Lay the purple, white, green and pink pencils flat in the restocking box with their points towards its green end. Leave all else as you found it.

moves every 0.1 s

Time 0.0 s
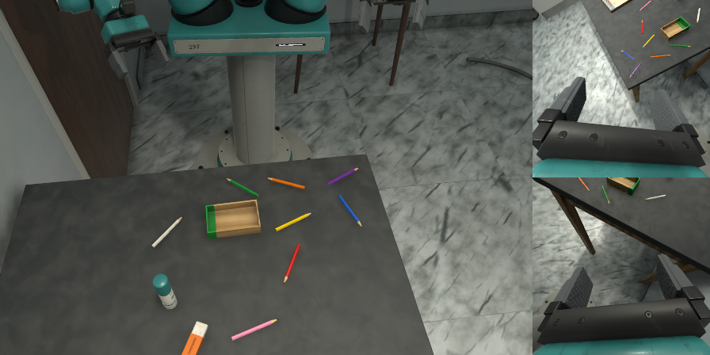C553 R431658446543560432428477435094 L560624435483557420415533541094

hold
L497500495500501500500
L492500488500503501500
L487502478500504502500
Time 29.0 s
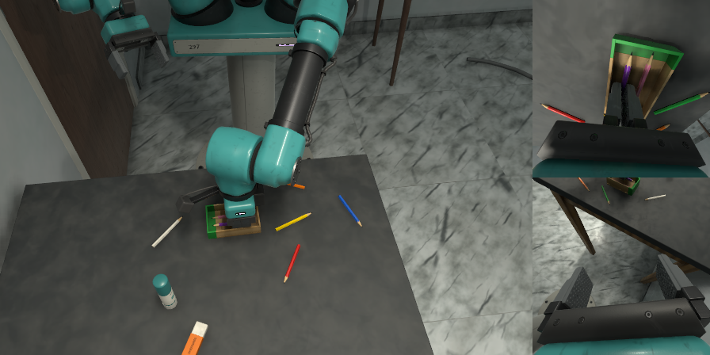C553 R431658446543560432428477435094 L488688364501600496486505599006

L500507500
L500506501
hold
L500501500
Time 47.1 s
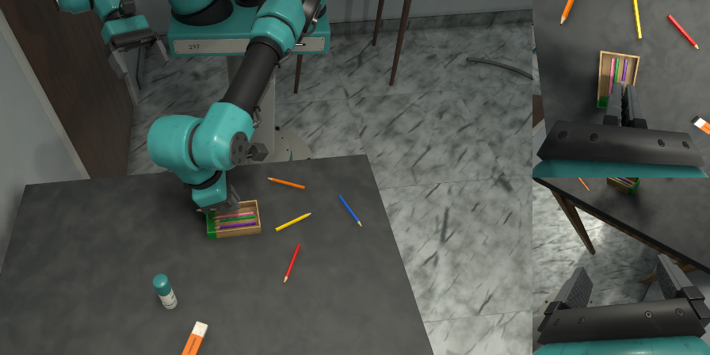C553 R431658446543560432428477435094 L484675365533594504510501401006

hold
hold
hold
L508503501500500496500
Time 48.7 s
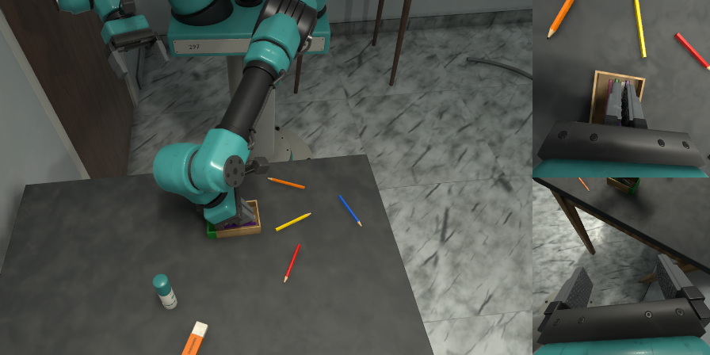C553 R431658446543560432428477435094 L490687366548588507514500401006

hold
L500500500500500499514
hold
hold
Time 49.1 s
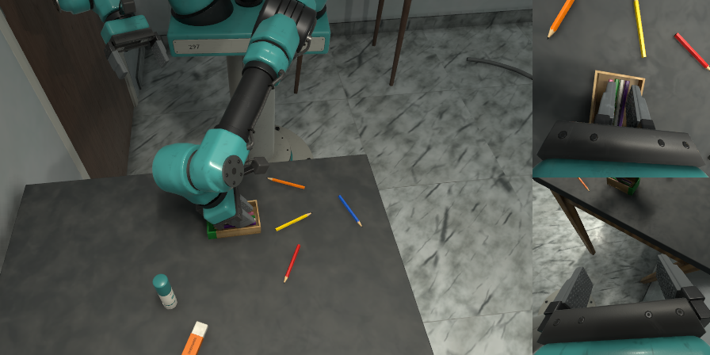C553 R431658446543560432428477435094 L490687366548587507514500401020

hold
L500496500
L500491500
L500484500
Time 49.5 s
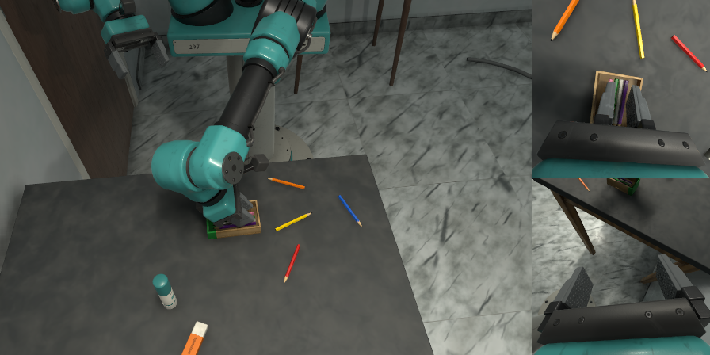C553 R431658446543560432428477435094 L490685366548587507514500401020

L500477500
L500470500
L499465500
L500461500
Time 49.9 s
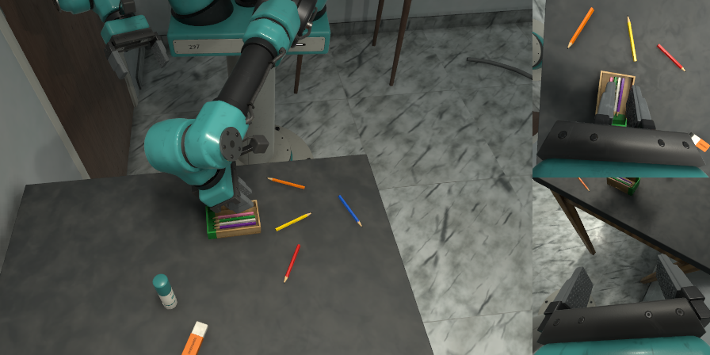C553 R431658446543560432428477435094 L490670366548587506514500401020

L500459500
L500464500
L500473500
L500484500
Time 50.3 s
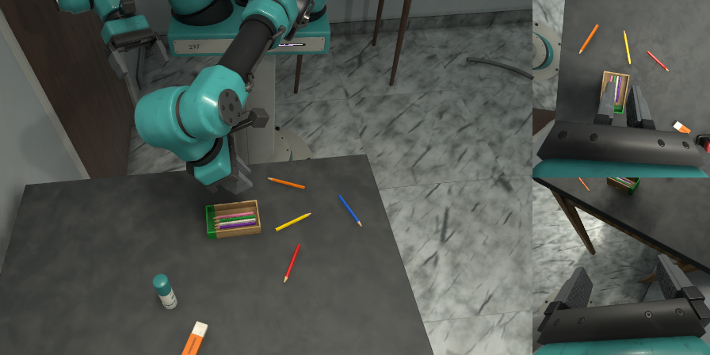C553 R431658446543560432428477435094 L490656366548587507514500401020

L500494500
hold
L501500500
hold
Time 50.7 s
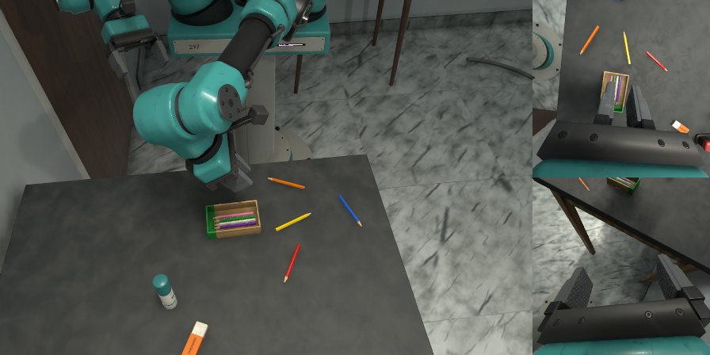C553 R431658446543560432428477435094 L490656366548587507514500401020

hold
hold
hold
hold
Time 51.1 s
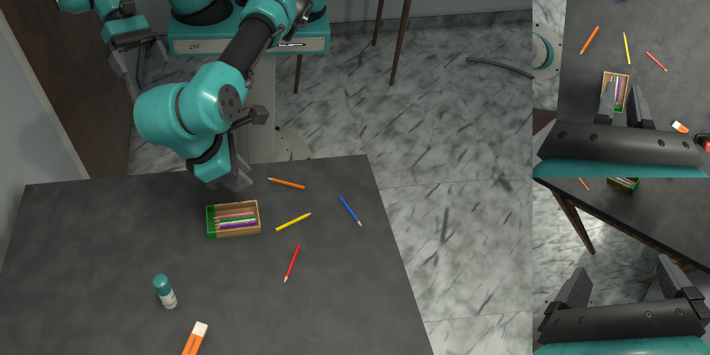C553 R431658446543560432428477435094 L490656366548587507514500401020

hold
hold
hold
hold
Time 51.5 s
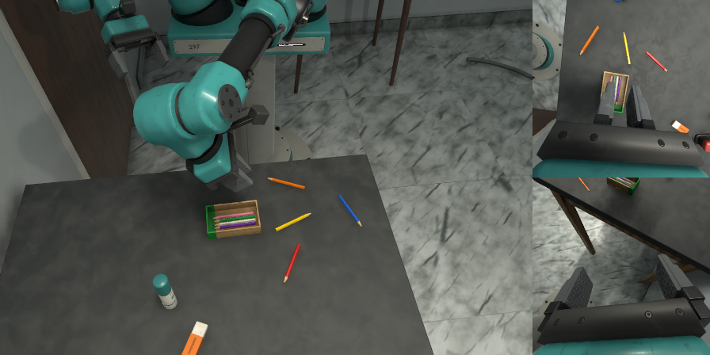C553 R431658446543560432428477435094 L490656366548587507514500401020

done
